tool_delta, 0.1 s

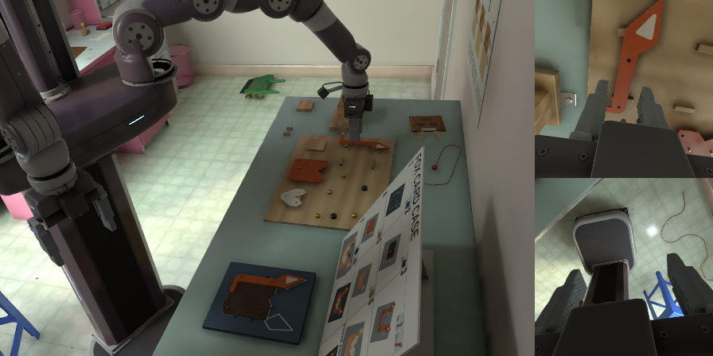R -381 525 590, 0 100 0, -66 0 -76, 94. L 175 694 1137, 1 100 0, -29 0 -96, 36. Base. Camera 746, -6 59 81, 99 11 0

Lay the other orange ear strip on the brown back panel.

R500500500 L500499506500500500500 B500500500
